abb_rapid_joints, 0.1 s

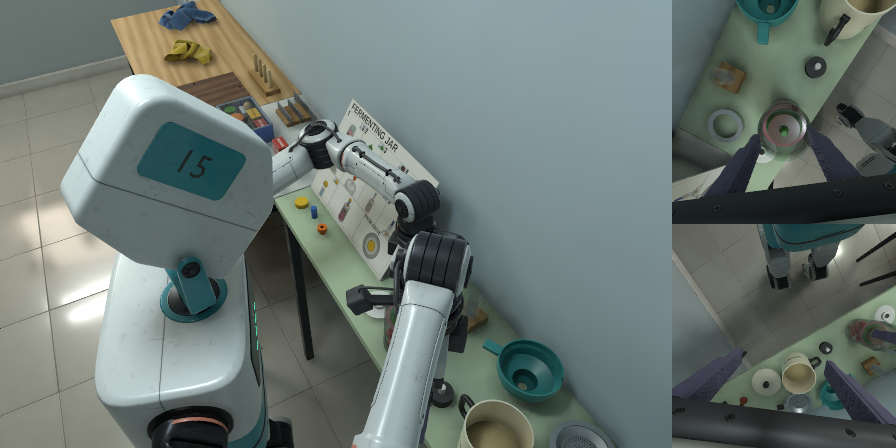R joints 138 39 -99 96 -50 108 -98, 375 -185 358, 0 0 -100, 38 92 0, 128. L joints 103 29 -86 96 102 -99 35, 449 106 177, 0 0 -100, -56 -83 0, 73. Torso joints 360. Base. Camera 224 -529 1035, 9 71 -70, 98 -17 -4
T_ROB_R: MoveAbsJ [138.3,39.1,-98.6,95.5,-50.2,107.9,-97.6], vmax, fine, tool0;
T_ROB_R: g_MoveTo 128.0;
T_ROB_L: MoveAbsJ [102.5,29.1,-86.0,96.4,102.2,-98.7,34.8], vmax, fine, tool0;
T_ROB_L: g_MoveTo 73.4;
Set_torso [359.8];
Set_base [0.0,0.0,0.0];

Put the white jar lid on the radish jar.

T_ROB_R: MoveAbsJ [138.3,39.1,-98.5,95.6,-50.1,107.9,-97.5], vmax, fine, tool0;
T_ROB_L: MoveAbsJ [103.7,30.3,-85.0,97.4,103.5,-100.2,35.0], vmax, fine, tool0;
Set_base [-0.3,0.0,0.0];
